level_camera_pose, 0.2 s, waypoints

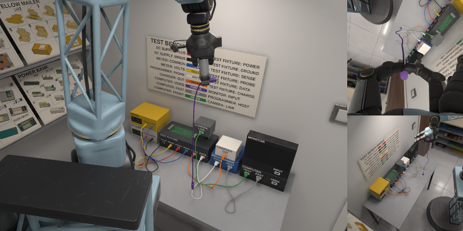R 118 383 875, 17 98 6, 4 -6 100, 0, tips 0 -14 158, 30 126 155, 0 7 160, -30 126 155. Base. Camera 975, 1 52 86, 100 -2 0
R530596469517598506504494600000t500500500i500500500m500500500r500500500 B500500500

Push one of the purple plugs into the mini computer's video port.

R537598464517598504511494599000t500502498i500500501m500495497
